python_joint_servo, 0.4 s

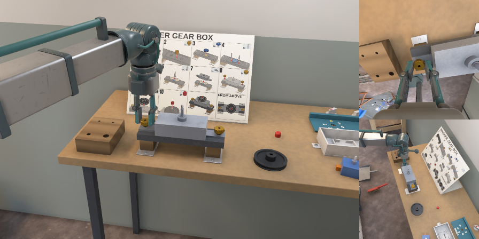R joints 23 94 128 127 0 -94 166, 705 -284 91, 0 0 -100, -16 -99 0, 27. Torso joints 581. Camera -53 -495 507, 87 13 -47, 16 -99 2
arm.servo_j([0.409, 1.636, 0.128, 0.127, -0.002, -1.636, 2.894])
arm.gripper.move(0.027)
torso.move(0.581)

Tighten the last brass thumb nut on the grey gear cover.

arm.servo_j([0.409, 1.636, 0.128, 0.127, -0.002, -1.636, 2.877])
arm.gripper.move(0.042)
